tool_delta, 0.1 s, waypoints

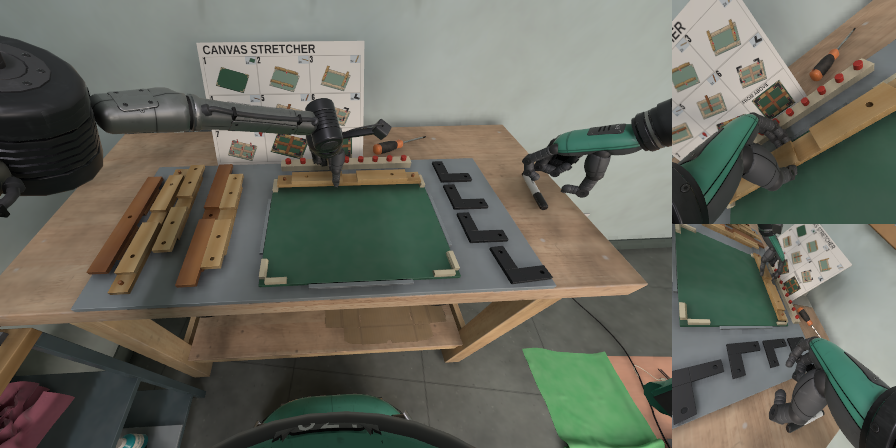R 408 330 372, 0 100 -1, -74 0 67, 23, tips 16 20 106, 17 73 108, 6 43 74, -10 41 66, -21 39 60. L 1 411 501, 5 100 1, 5 0 -100, 30, tips 15 -25 124, 24 -70 125, 7 -70 125, -10 -43 56, -22 -42 51. Base. Head -3 46. Camera 463, 0 77 64, 100 0 0

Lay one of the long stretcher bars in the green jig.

R500500499500500500501t500500500i500500500m500500499r500500500l500500500 L500501507498498500485t503469489i498515496m499516494r500500500l501501501 B500500500 E505496
